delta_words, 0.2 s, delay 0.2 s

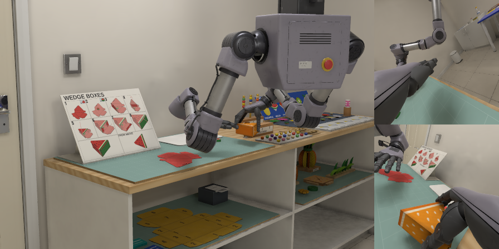R 285 402 2317, -23 94 -26, -97 -18 18, 90, tips 15 -6 125, 26 104 125, 5 93 125, -15 93 122, -37 92 108. L 130 420 2073, 32 94 11, -89 34 -31, 29, tips 56 -104 74, 30 -143 97, 5 -153 102, -20 -145 98, -44 -122 85. Base. Camera 1297, 0 17 99, 100 0 0

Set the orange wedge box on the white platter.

R up 2 away 4 tipaway 0 close 14t500510502i499491502m500497500r500500500l500501500 L up 1 away 4 tipaway 0i500500500m500499499r500500501l500500500 B579469563
